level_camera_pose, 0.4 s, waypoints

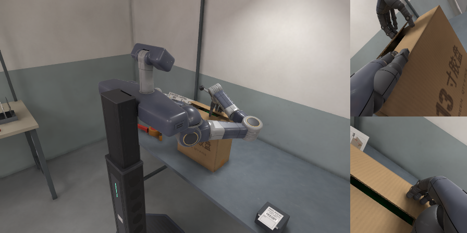R 264 618 1253, -13 98 16, 62 -5 78, 75, tips 15 2 124, 21 90 125, 4 95 124, -12 92 121, -27 93 108. L 66 689 1318, 34 94 -4, -93 34 11, 30, tips 55 -103 75, 27 -143 97, 4 -153 102, -18 -144 98, -40 -123 86. Base. Camera 996, 1 46 89, 100 -2 0
R566654563487598516562495578075t500500500i500500500m500500500r500500500l500500500 L516672579534594496407534511030t500500500i500500500m500500500r500500500l500500500 B500500500

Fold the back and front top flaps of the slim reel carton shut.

R567646564484598513562500579072i500502500m499491501r500499500 L514659578533594496406533510028t501500500i500500499m499506507r501502503
